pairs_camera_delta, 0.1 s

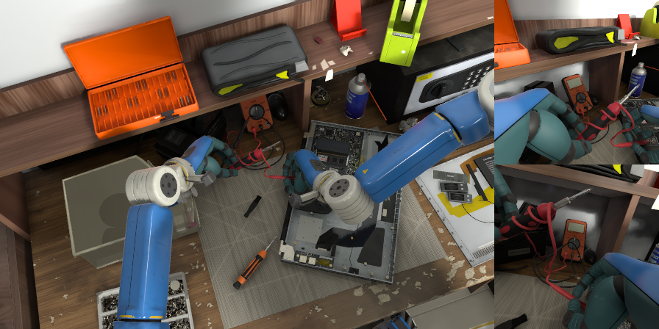R 85 30 1067, -46 33 82, 0 -93 37, 0, tips 18 35 106, 19 52 107, 6 44 70. L -32 3 991, 66 31 69, 10 87 -49, 10, tips 15 -33 124, 21 -59 125, 3 -58 126. Camera 990, -7 -48 -87

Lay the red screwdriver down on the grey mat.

R: position x=+6 y=-29 z=+12 rotation rx=+1.7 ry=+1.9 rz=-3.5 thumb thumb_x=+1 thumb_y=+11 thumb_z=-5 index index_x=+2 index_y=-11 index_z=-6 middle middle_x=+0 middle_y=+0 middle_z=-3 | L: position x=+1 y=+3 z=+2 rotation rx=+0.0 ry=+0.4 rz=-0.8 grip=-10 thumb thumb_x=+2 thumb_y=-22 thumb_z=-8 index index_x=-1 index_y=+15 index_z=-6 middle middle_x=+1 middle_y=+9 middle_z=-4
